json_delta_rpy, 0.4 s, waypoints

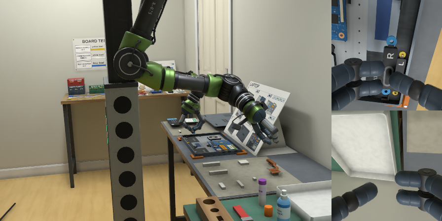R 346 -350 972, 52 -25 -82, 7 97 -25, 18, tips 0 -18 130, 12 17 131, -12 17 131. L 221 253 867, 4 3 -100, -100 -1 -4, 5, tips 0 11 129, 12 -11 131, -12 -11 131. Base. Camera -182 -1409 1327, 16 97 -20, 98 -17 -4

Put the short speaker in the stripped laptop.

{"right": {"position": {"x": 0.1, "y": 0.1, "z": 0.0}, "thumb": {"thumb_x": 0.0, "thumb_y": 0.0, "thumb_z": 0.7}, "index": {"index_x": 0.0, "index_y": -0.4, "index_z": -0.1}, "middle": {"middle_x": 0.0, "middle_y": -0.4, "middle_z": -0.1}}, "left": {"position": {"x": -19.8, "y": -115.6, "z": -6.0}, "rotation": {"roll": -1.1, "pitch": 1.1, "yaw": -0.8}, "grip": 0.00, "thumb": {"thumb_x": 0.0, "thumb_y": -3.0, "thumb_z": -1.7}, "index": {"index_x": 0.0, "index_y": 3.0, "index_z": -1.6}, "middle": {"middle_x": 0.0, "middle_y": 3.0, "middle_z": -1.6}}}
